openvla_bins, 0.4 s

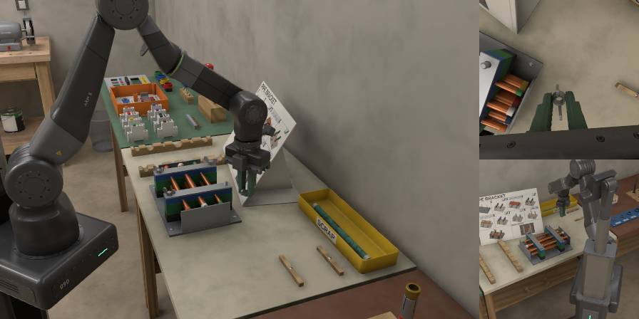R 18 80 1157, -2 89 45, 81 28 -52, 17. Base. Camera 724, 2 -89 -45

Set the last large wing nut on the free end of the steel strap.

99 101 172 126 211 170 0 128 128 128
